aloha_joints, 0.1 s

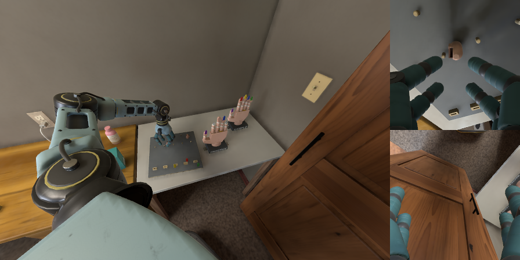R joints 161 25 -126 69 -34 115 126, 397 -188 605, 0 0 -100, 0 100 0, 112, tips 19 -66 131, 19 66 131, -19 66 131, -19 -66 131. L joints 83 82 -110 88 -86 70 -61, 379 488 62, -12 -6 -99, 40 -92 0, 28, tips 18 22 131, 19 -22 131, -19 -22 131, -19 22 131. Torso joints 710. Base. Head 39 46. Camera 115 53 652, 54 44 -71, 63 -78 0
[1.441, 1.432, -1.914, 1.545, -1.500, 1.215, -1.070, 0.25, 0.018, 0.022, 0.131, 0.019, -0.022, 0.131, -0.019, -0.022, 0.131, -0.019, 0.022, 0.131, 2.801, 0.444, -2.196, 1.208, -0.596, 2.011, 2.200, 1.00, 0.019, -0.066, 0.131, 0.019, 0.066, 0.131, -0.019, 0.066, 0.131, -0.019, -0.066, 0.131, 0.710, 0.000, 0.000, 0.000, 0.682, 0.794]

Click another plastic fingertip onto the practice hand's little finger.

[1.441, 1.430, -1.914, 1.544, -1.500, 1.215, -1.069, 0.26, 0.018, 0.022, 0.131, 0.019, -0.022, 0.131, -0.019, -0.022, 0.131, -0.019, 0.021, 0.131, 2.801, 0.444, -2.196, 1.208, -0.596, 2.011, 2.200, 1.00, 0.019, -0.066, 0.131, 0.019, 0.066, 0.131, -0.019, 0.066, 0.131, -0.019, -0.066, 0.131, 0.710, 0.000, 0.000, 0.000, 0.679, 0.794]
